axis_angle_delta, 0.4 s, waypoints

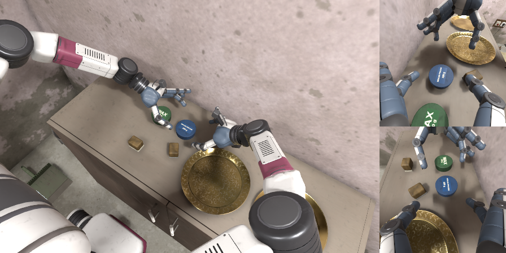R 641 -132 101, 5 73 -68, 100 -3 4, 94, tips 0 -57 145, 23 100 131, 0 55 146, -23 100 131. L 652 -2 98, 12 -82 -56, -99 -14 0, 94, tips 0 57 145, 23 -103 129, 0 -56 147, -23 -103 129. Camera 231 -312 837, 46 27 -84, 55 -84 3

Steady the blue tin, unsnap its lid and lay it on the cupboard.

right position: 2.9 4.4 -2.1; rotation: -0.65 0.05 0.76 10.8; gripper: 9.4; thumb: 0.0 -0.1 0.0; index: 0.0 0.2 -0.3; middle: 0.0 0.0 0.0; ring: 0.0 0.2 -0.3
left position: 0.7 -0.7 -0.8; rotation: 0.87 -0.48 -0.13 1.4; gripper: 9.5; thumb: 0.0 0.0 0.0; index: 0.0 0.0 0.0; middle: 0.0 0.0 -0.1; ring: 0.0 0.0 0.0
